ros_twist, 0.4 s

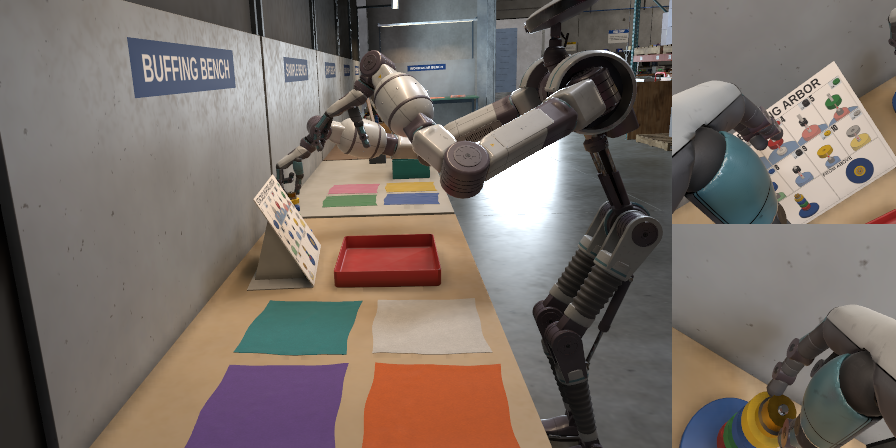R 1006 -158 175, 0 -1 -100, 100 1 0, 7, tips 7 39 154, 36 79 155, 9 55 88. L 776 150 376, 0 0 -100, -100 0 0, 119, tips 22 14 152, 30 -130 154, 6 -130 154. Base. Camera 614 2005 586, 10 -96 -24, -99 -9 -5

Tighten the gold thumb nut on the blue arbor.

right_twist: {linear: {x: 0.000, y: 0.000, z: 0.000}, angular: {x: 0.00, y: 0.00, z: 0.00}}
right_gripper: {position: 0.000}
right_thumb: {thumb_x: 0.021, thumb_y: -0.004, thumb_z: -0.002}
right_index: {index_x: -0.020, index_y: 0.006, index_z: 0.000}
right_middle: {middle_x: 0.000, middle_y: 0.000, middle_z: 0.000}
left_twist: {linear: {x: 0.000, y: 0.000, z: 0.000}, angular: {x: 0.00, y: 0.00, z: 0.00}}
left_gripper: {position: 0.119}
left_thumb: {thumb_x: 0.000, thumb_y: 0.000, thumb_z: 0.000}
left_index: {index_x: 0.000, index_y: 0.000, index_z: 0.000}
left_middle: {middle_x: 0.000, middle_y: 0.000, middle_z: 0.000}
cmd_vel: {linear: {x: 0.000, y: 0.000}, angular: {z: 0.000}}
